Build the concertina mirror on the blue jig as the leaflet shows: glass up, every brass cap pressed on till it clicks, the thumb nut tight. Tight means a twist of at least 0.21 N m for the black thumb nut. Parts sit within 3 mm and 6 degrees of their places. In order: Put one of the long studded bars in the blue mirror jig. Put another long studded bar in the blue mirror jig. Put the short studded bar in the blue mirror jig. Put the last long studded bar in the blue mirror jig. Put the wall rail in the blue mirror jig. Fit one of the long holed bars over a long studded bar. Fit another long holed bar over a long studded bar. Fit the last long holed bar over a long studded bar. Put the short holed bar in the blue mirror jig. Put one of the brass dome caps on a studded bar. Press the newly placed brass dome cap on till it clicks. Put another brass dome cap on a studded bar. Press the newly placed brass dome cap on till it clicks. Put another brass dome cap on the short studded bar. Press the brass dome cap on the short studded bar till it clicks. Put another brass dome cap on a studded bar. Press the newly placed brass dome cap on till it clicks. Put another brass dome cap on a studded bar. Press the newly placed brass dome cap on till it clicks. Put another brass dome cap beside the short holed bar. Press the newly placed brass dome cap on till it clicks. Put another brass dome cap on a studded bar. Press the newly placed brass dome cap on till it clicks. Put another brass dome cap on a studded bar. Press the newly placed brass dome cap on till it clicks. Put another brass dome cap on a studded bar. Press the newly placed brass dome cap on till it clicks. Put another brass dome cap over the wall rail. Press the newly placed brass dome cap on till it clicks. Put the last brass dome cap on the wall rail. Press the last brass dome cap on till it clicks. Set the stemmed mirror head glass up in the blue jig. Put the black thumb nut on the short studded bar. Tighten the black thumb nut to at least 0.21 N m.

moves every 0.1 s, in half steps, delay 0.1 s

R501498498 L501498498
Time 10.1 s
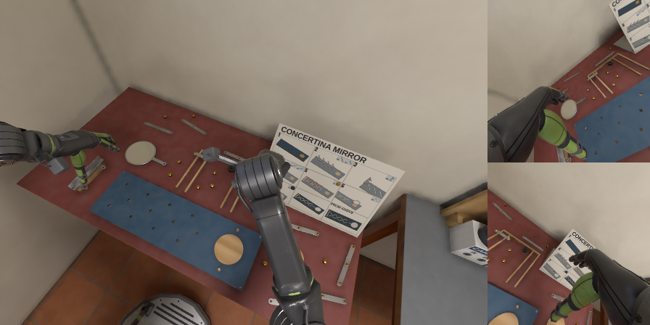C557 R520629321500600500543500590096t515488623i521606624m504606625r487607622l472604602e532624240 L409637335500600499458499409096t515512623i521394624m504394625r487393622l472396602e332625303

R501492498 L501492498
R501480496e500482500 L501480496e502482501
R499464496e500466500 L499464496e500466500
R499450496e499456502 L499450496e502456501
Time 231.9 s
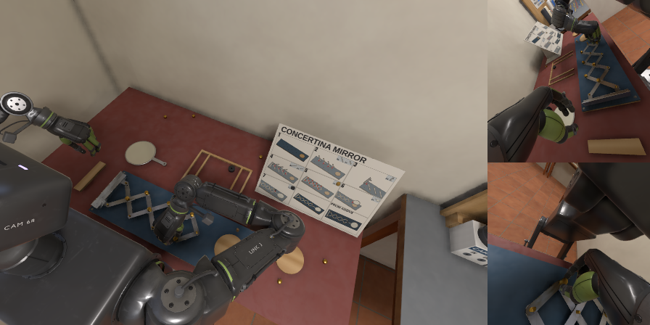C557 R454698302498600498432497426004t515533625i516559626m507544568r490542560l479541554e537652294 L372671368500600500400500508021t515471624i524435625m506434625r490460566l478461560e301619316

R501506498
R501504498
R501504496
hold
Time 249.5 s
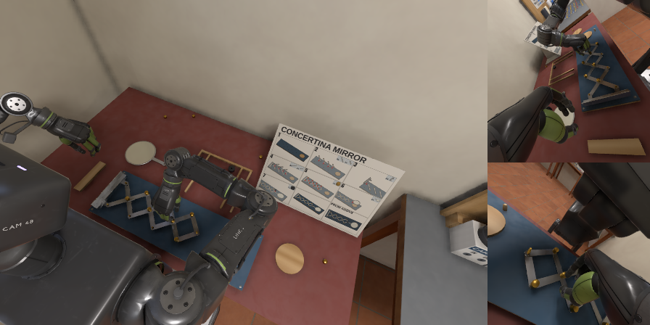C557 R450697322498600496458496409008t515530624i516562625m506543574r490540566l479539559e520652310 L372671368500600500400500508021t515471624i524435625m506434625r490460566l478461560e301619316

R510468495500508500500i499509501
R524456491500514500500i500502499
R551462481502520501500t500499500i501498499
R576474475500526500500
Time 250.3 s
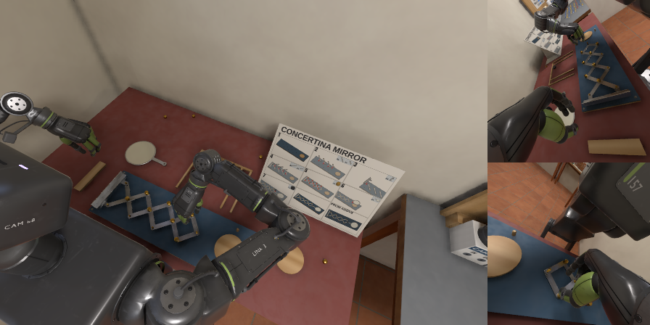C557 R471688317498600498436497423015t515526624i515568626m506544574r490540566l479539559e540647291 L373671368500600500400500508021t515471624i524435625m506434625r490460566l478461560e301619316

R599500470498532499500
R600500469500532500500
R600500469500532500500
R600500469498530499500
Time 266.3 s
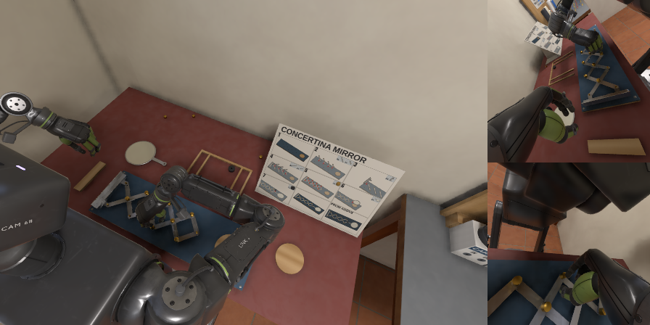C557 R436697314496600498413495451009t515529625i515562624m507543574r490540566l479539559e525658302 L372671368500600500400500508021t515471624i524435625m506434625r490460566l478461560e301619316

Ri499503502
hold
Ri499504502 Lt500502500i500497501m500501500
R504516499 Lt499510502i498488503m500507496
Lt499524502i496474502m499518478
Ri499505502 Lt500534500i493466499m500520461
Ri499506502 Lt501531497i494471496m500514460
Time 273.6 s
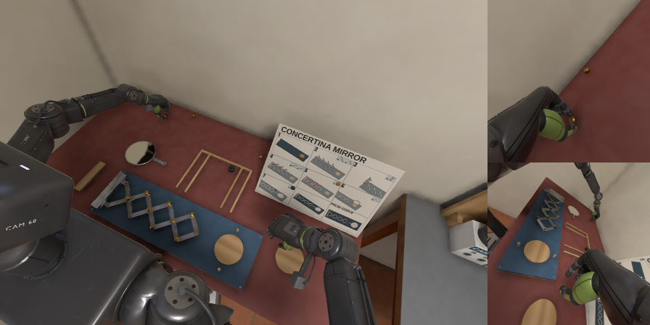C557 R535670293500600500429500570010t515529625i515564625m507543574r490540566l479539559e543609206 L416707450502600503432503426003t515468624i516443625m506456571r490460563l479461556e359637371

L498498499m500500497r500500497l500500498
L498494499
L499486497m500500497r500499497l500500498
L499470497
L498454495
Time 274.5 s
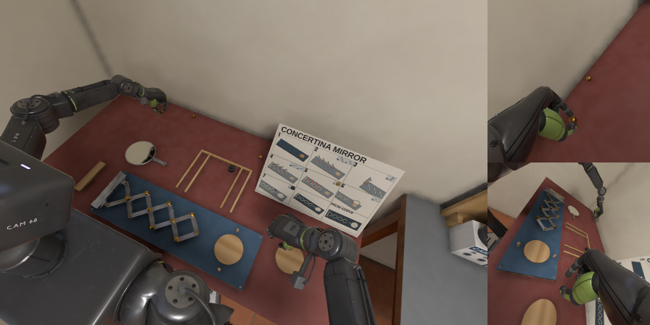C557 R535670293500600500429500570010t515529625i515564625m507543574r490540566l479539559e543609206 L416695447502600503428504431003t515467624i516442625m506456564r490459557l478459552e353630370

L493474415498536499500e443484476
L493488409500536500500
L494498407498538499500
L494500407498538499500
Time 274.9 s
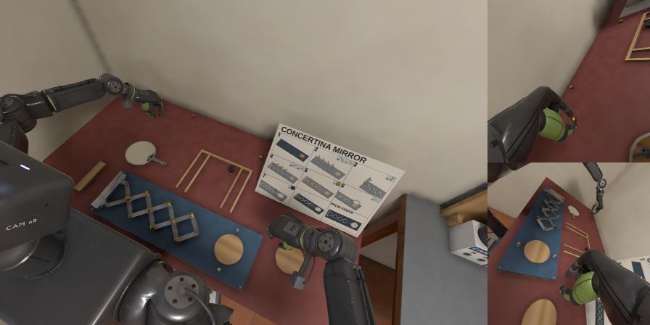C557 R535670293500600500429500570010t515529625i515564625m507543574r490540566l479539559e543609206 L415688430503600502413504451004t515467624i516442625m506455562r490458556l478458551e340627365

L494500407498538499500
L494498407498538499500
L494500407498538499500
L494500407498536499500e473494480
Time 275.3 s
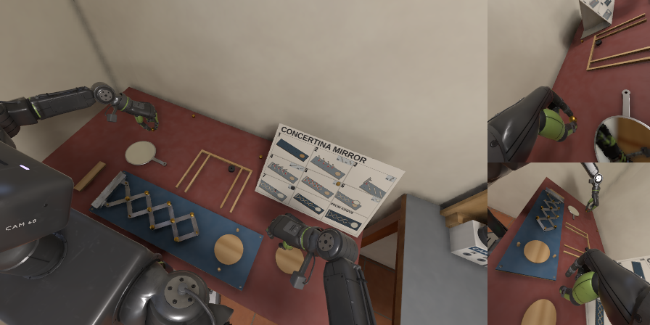C557 R535670293500600500429500570010t515529625i515564625m507543574r490540566l479539559e543609206 L414688410503600501403503477004t515467624i516442625m506455562r490458556l478458551e331628360

L494500405498536499500
L494500407500538500500
L494500407500538500500
L494500407498538499500
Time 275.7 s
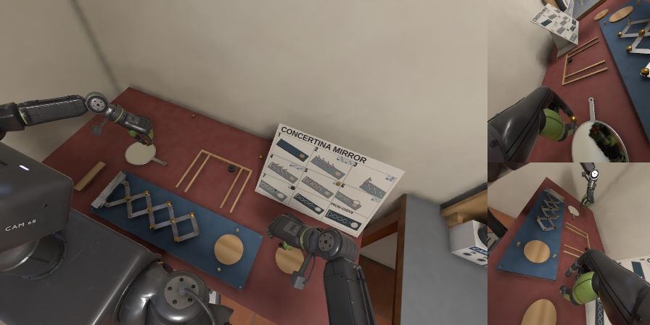C557 R535670293500600500429500570010t515529625i515564625m507543574r490540566l479539559e543609206 L413688390504600500400504504004t515467624i516442625m506455562r490458556l478458551e325627355

L494498407498536499500
L493500409498536499500
L493500409499538502500
L493498409499536502500
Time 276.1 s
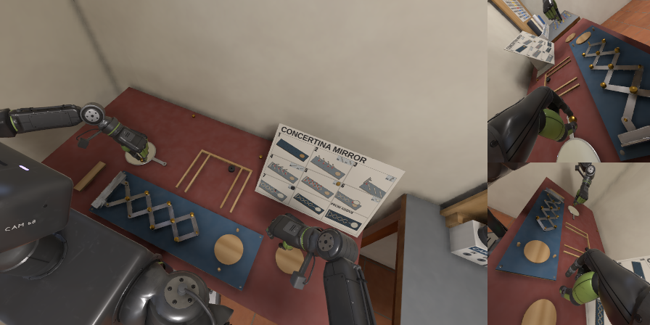C557 R535670293500600500429500570010t515529625i515564625m507543574r490540566l479539559e543609206 L412688371504600499405504531004t515467624i516442625m506455562r490458556l478458551e322627351

L494498407498536499500e499494497
L496500408498536499500
L495498410500538500500
L493500409500538500500
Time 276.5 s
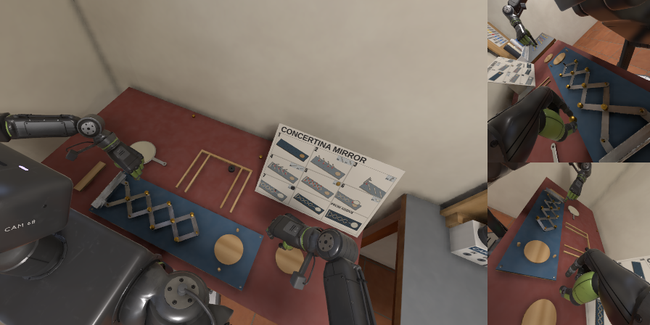C557 R535670293500600500429500570010t515529625i515564625m507543574r490540566l479539559e543609206 L411688351503600498417504556004t515467624i516442625m506455562r490458556l478458551e321626350

L493500409498536499500
L493502409497536501500
L494508420500532500500
L495516433500528500500
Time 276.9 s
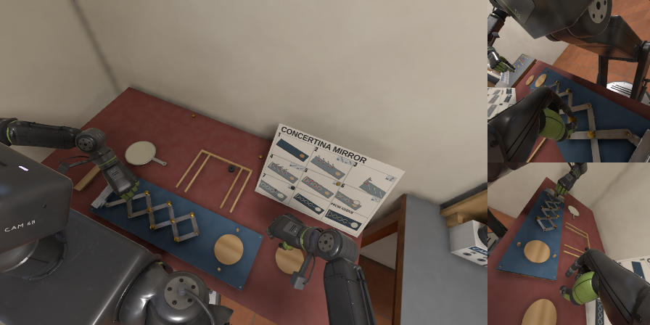C557 R535670293500600500429500570010t515529625i515564625m507543574r490540566l479539559e543609206 L410688331502600497436504576004t515467624i516442625m506455562r490458556l478458551e323628352

L497524454498522499500
L498532474498516499500
L499524489500510500500
L499510497
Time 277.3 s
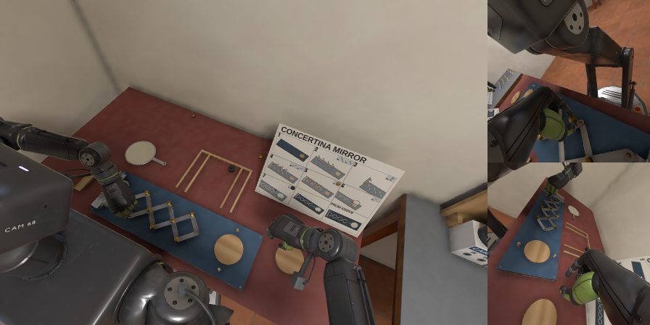C557 R535670293500600500429500570010t515529625i515564625m507543574r490540566l479539559e543609206 L410694321502600497450504586004t515467624i516442625m506455562r490458556l478458551e327633355

hold
hold
L498498499
L497500501
L497504501
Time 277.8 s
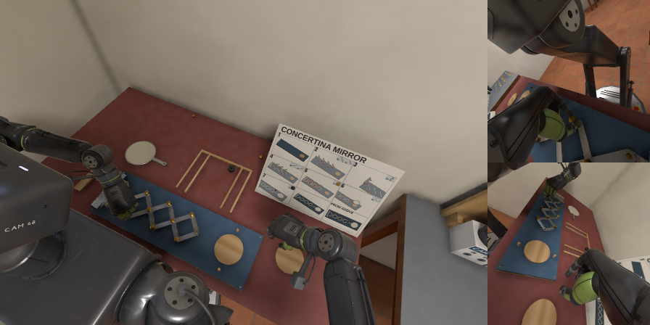C557 R535670293500600500429500570010t515529625i515564625m507543574r490540566l479539559e543609206 L410695320502600497451504587004t515467624i516442625m506455562r490458556l478458551e328633356

L497506503
L497506503
L497508503
L497510501
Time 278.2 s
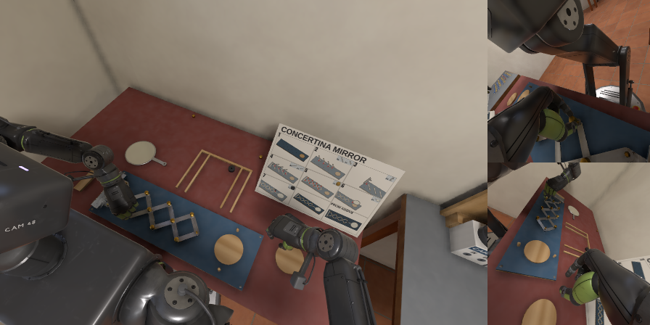C557 R535670293500600500429500570010t515529625i515564625m507543574r490540566l479539559e543609206 L410696321502600497451504587004t515467624i516442625m506455562r490458556l478458551e328634355

L498508499e503496503
L498506499
L500506500
L498506499
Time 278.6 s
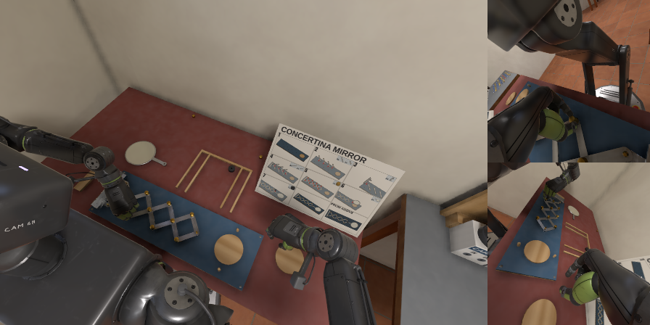C557 R535670293500600500429500570010t515529625i515564625m507543574r490540566l479539559e543609206 L409698321502600497451504587004t515467624i516442625m506455562r490458556l478458551e328633356

L498504499
hold
hold
Lt501492498r500499500
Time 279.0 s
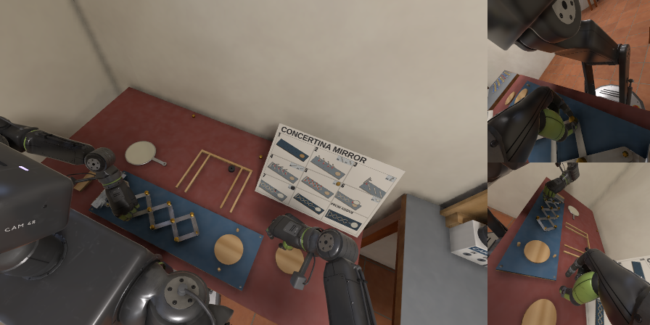C557 R535670293500600500429500570010t515529625i515564625m507543574r490540566l479539559e543609206 L409700321502600497451504587004t515467624i516442625m506455562r490458556l478458551e328634356

Lt501496499i501504499
L498500499t500501500i500499500r500501500
Lt500502500i500497500r500501500
Lt500504500i499496500
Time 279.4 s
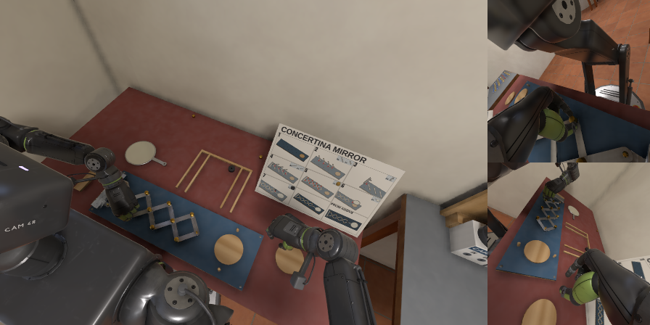C557 R535670293500600500429500570010t515529625i515564625m507543574r490540566l479539559e543609206 L409700321502600497451504587005t515468624i516441626m506455562r490458556l478458551e328634356

hold
Lt500501500i499497500m500500502r500500502l500501501
Li500498500m500501505l500501503
Li500498500m500503506r500501506l501502506
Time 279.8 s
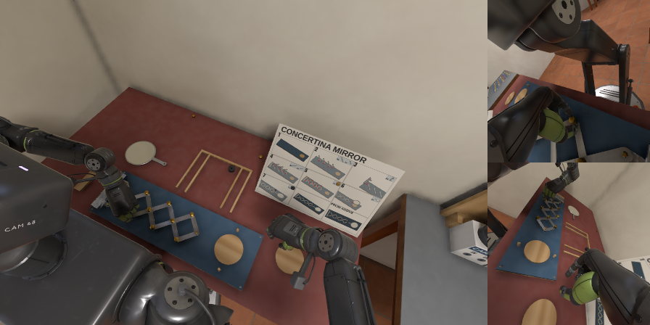C557 R535670293500600500429500570010t515529625i515564625m507543574r490540566l479539559e543609206 L409700321502600497451504587010t515471624i515437626m506455563r490459557l478459551e328634356

Lm500500505r500501504
Lm500500503l500501502
L497494501m500500502r500500502l500500502
L497486503m500500502r500500502
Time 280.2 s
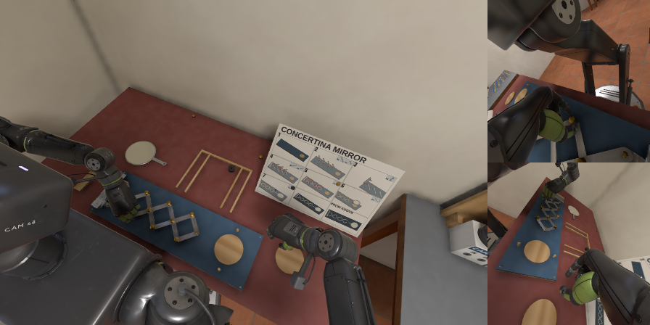C557 R535670293500600500429500570010t515529625i515564625m507543574r490540566l479539559e543609206 L409700321502600497451504587010t515471624i515435626m506456569r490460561l478461556e328634356

L494482511m500500502
L492484518m500500502r500500502l501500502
L489490520m500500502r500500502
L490498518m500500502r500500502
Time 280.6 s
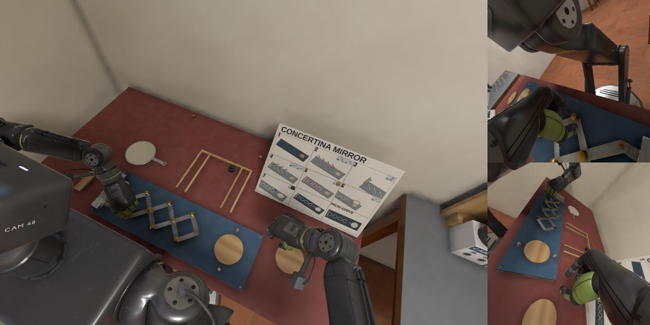C557 R535670293500600500429500570010t515529625i515564625m507543574r490540566l479539559e543609206 L408696324502600497451504587009t515471624i515435626m506457571r490460564l479461558e327632355

L494502513m500500502r500500502l500500501
L496502505m500500502
L497504501
L498508499
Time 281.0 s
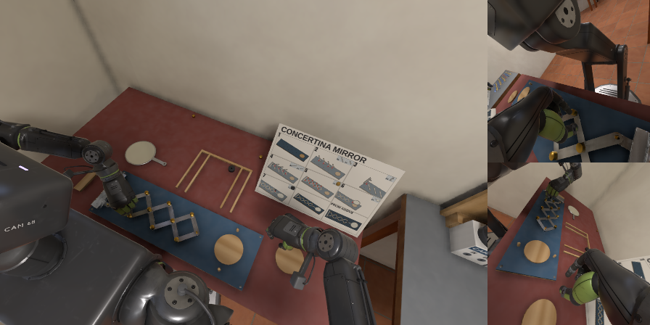C557 R535670293500600500429500570010t515529625i515564625m507543574r490540566l479539559e543609206 L407697326502600497451504587009t515471624i515435626m507457573r490460566l479461560e325632354

L500512500
L499518502
L497518503
Li499497501
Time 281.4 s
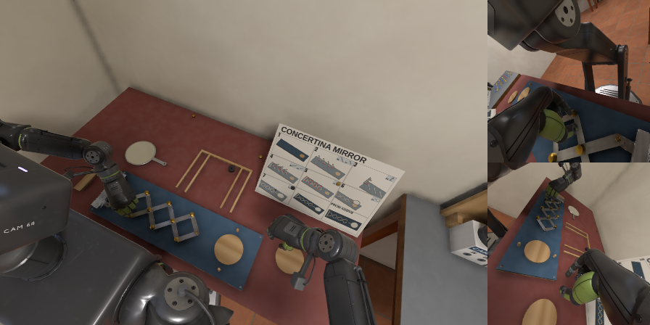C557 R535670292500600500429500570010t515529625i515564625m507543574r490540566l479539559e543609206 L408697325503600496451505587008t515471624i516438624m507457574r490460566l479461560e325632354

hold
Li499496502
Li499495502
L496510505
L496500505t500501500i499493502
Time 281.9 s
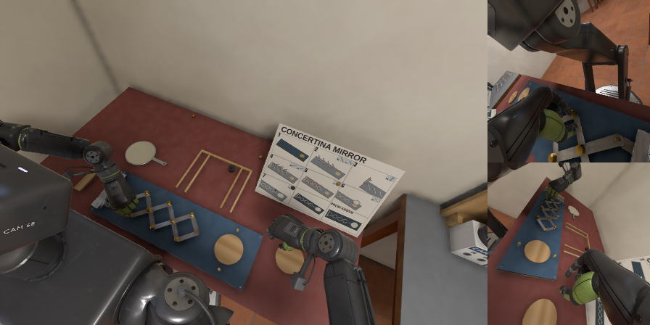C557 R535670292500600500429500570010t515529625i515564625m507543574r490540566l479539559e543609206 L408697325503600495451505587008t515471624i515438625m507457574r490460566l479461560e325632354

L496486505501494503500t500504500i499490501
L501470504501488503500i499490501
L504462514501480503500i500498499
L508466526499472502500i500503499
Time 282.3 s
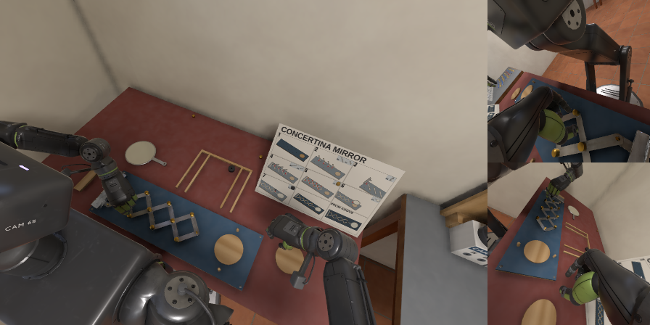C557 R535670293500600500429500570010t515529625i515564625m507543574r490540566l479539559e543609206 L407693327501600496446504584016t515474624i514428626m507457574r490460566l479461560e324631353

L512474538497466501500
L515482548497464503500i500502500
L517488555497464503500
L517494556497462501500
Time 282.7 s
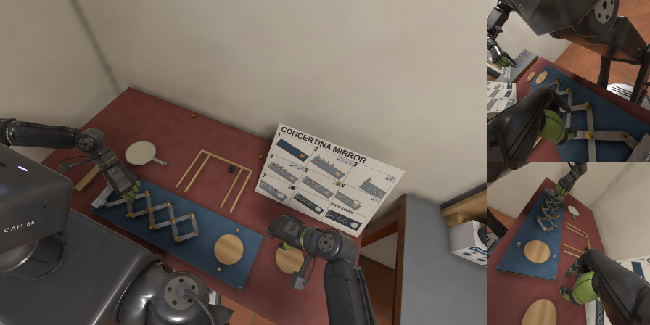C557 R535670293500600500429500570010t515529625i515564625m507543574r490540566l479539559e543609206 L410688335500600495427504568015t515474624i515431626m507457574r490460566l479461560e322628351

L517498556497462501500
L517498556497462501500
L517498555497464501500
L515500554497464501500e506490506
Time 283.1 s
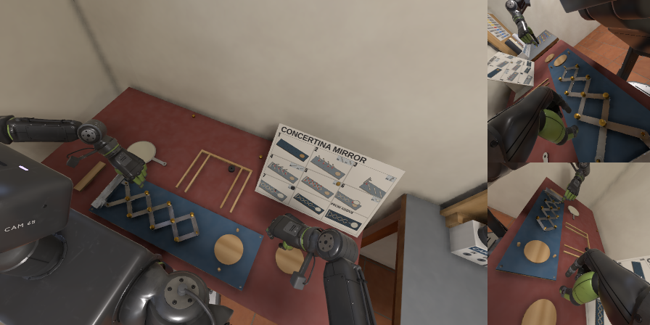C557 R535670293500600500429500570010t515529625i515564625m507543574r490540566l479539559e543609206 L414688348501600492411504545015t515474624i515432626m507457574r490460566l479461560e321628351

L517500556497462501500e506494506
L517498556497462501500e506498506
L515498554496464501500
L515498554496464501500
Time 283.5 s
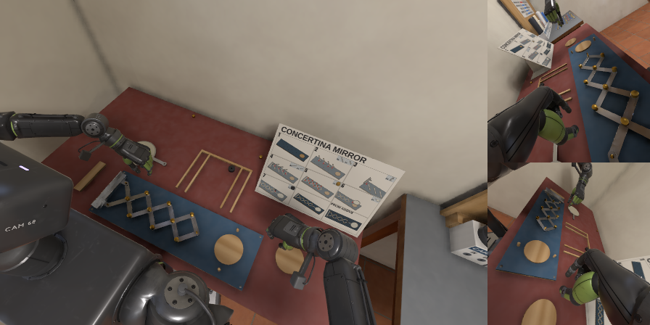C557 R535670293500600500429500570010t515529625i515564625m507543574r490540566l479539559e543609206 L418688360502599490402504518015t515474624i515432626m507457574r490460566l479461560e323627352

L517498555498462499500
L517498555498462499500
L515498554496462499500
L515498556496462499500
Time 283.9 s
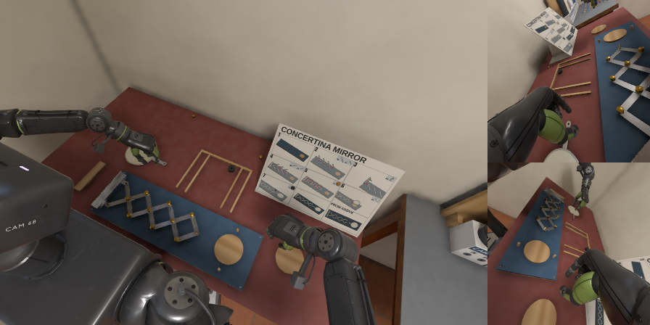C557 R535670293500600500429500570010t515529625i515564625m507543574r490540566l479539559e543609206 L422688372505599488401503490015t515474624i515432626m507457574r490460566l479461560e325627354

L515498556496462499500
L515498554496464499500
L516498552496464499500
L515498554498462499500
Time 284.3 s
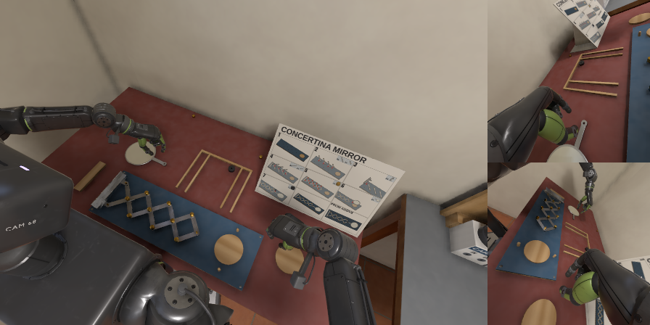C557 R535670293500600500429500570010t515529625i515564625m507543574r490540566l479539559e543609206 L425688384509599486407503463015t515474624i515432626m507457574r490460566l479461560e328628357

L515498554499462497500e520496515
L515498554497462497500
L515498554497462497500
L515498554499462497500
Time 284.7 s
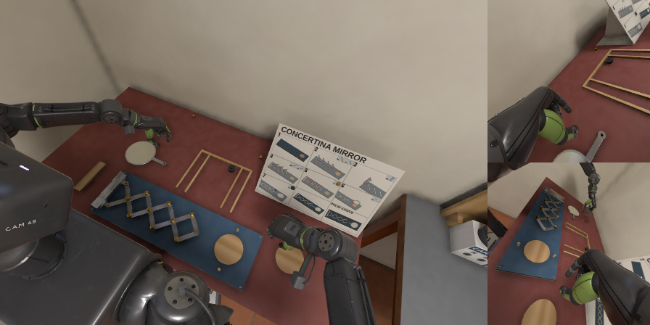C557 R535670293500600500429500570010t515529625i515564625m507543574r490540566l479539559e543609206 L429688396514598487421503439015t515474624i515432626m507457574r490460566l479461560e332627360

L515498554499462497500
L516498552497464497500
L514498551497462497500
L513498553499462497500
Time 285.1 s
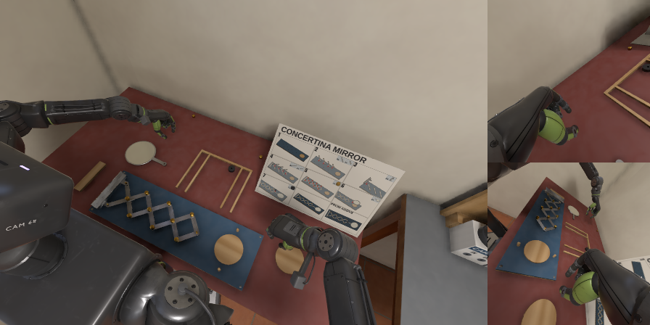C557 R535670293500600500429500570010t515529625i515564625m507543574r490540566l479539559e543609206 L433688408520597489441503419015t515474624i515432626m507457574r490460566l479461560e338629364

L516498552499462496500
L516498552499462496500
L516498552499462496500e539506515
L515498554499462496500e545502517
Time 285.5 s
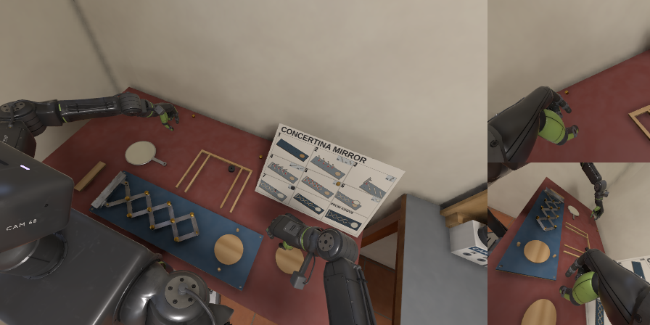C557 R535670293500600500429500570010t515529625i515564625m507543574r490540566l479539559e543609206 L437688419525597494466503406015t515474624i515432626m507457574r490460566l479461560e345632367

L515496554499464496500
L514498551499464496500
R498496499 L515498549501462496500
L516498552501462496500
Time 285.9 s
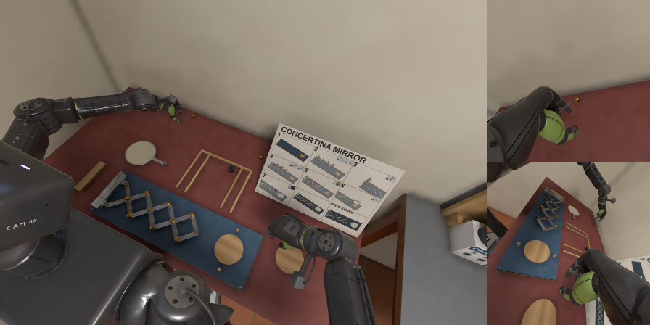C557 R535670293500600500429500570010t515529625i515564625m507543574r490540566l479539559e543609206 L440688431528596500493503400015t515474624i515432626m507457574r490460566l479461560e355633371

L516500552501462496500
L516504552501462496500
L515512548501462496500
L514522545501462496500
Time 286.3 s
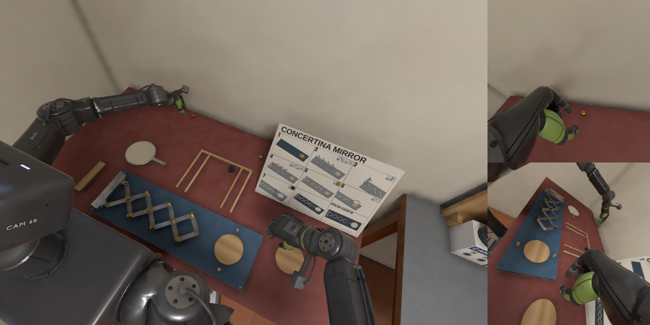C557 R535670293500600500429500570010t515529625i515564625m507543574r490540566l479539559e543609206 L444689443530595509521503402015t515474624i515432626m507457574r490460566l479461560e368635373

L509532535501466496500
L506536521503472497500e558512499
L501536511503476499500e544512494
L499532504503482499500
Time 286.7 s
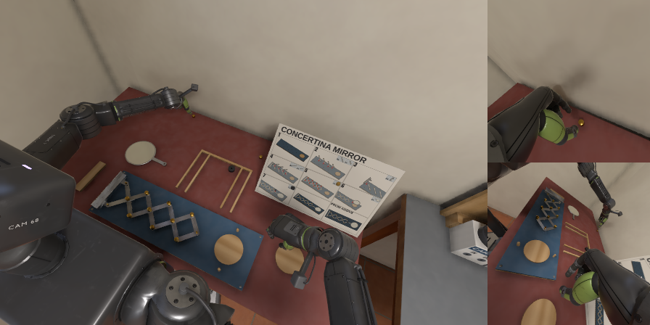C557 R536670293500600500429500570010t515529625i515564625m507543574r490540566l479539559e543609206 L447696450529594517544503410015t515474624i515432626m507457574r490460566l479461560e382638373

L498526499501488498500
hold
hold
hold
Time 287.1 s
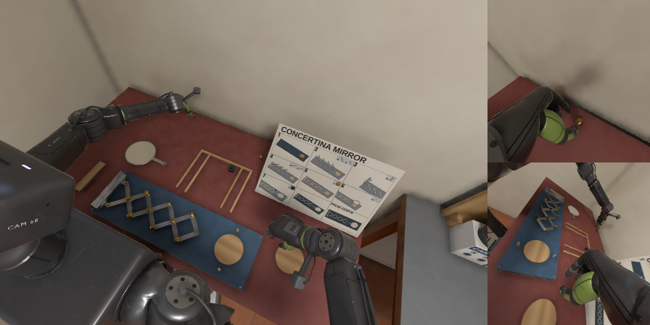C557 R535670293500600500429500570010t515529625i515564625m507543574r490540566l479539559e543609206 L447701451528594519550503414015t515474624i515432626m507457574r490460566l479461560e386641372

L500500500
L509512505
L516524508
L513528505
L502524501
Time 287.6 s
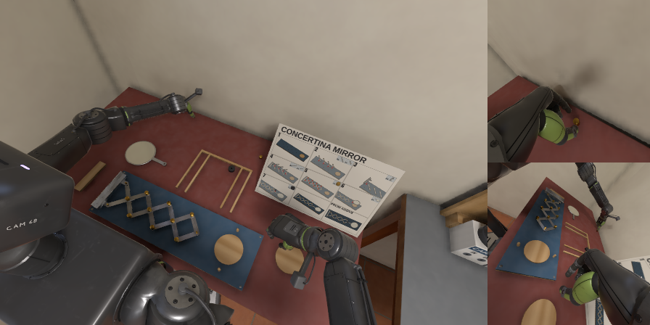C557 R535670293500600500429500570010t515529625i515564625m507543574r490540566l479539559e543609206 L449704452528594519550503413015t515474624i515432626m507457574r490460566l479461560e391642371

L496518499
L496512499
hold
hold
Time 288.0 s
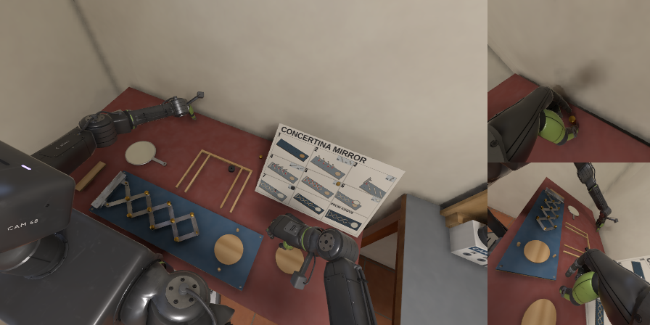C557 R535670293500600500429500570010t515529625i515564625m507543574r490540566l479539559e543609206 L449707452528594520550503414015t515474624i515432626m507457574r490460566l479461560e393644370

L498504499
Lt500496500i501506500
hold
L496502499i500507500
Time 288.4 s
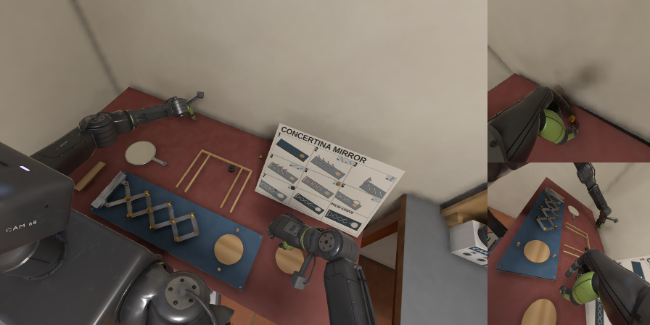C557 R535670293500600500429500570010t515529625i515564625m507543574r490540566l479539559e543609206 L450707452529594519550503413014t515474624i515432626m507457574r490460566l479461560e393644370

L496500501t500495500i500507500
Li500506500
Lt500495500i501507500
Lt500495500i501507500
